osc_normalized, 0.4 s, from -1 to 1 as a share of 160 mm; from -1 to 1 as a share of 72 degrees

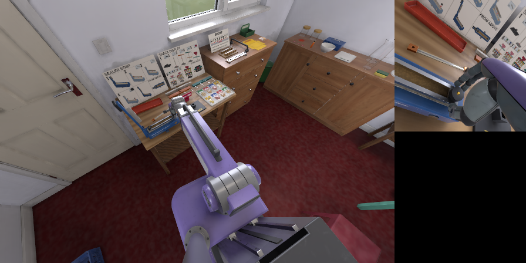R 675 24 86, -2 1 -100, 100 4 -2, 34, tips 15 23 121, 24 72 123, 6 72 123, -9 31 78, -18 32 70. Base. Camera 19 141 831, 49 -23 -84, -43 -90 0

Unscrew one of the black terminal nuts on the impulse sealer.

[0.006, -0.001, -0.001, -0.001, 0.001, -0.629, 0.28, 0.000, 0.000, 0.000, 0.000, 0.000, 0.000, 0.000, 0.000, 0.000, 0.000, 0.000, 0.000, 0.000, 0.000, 0.000, 0.000, 0.000, 0.000]
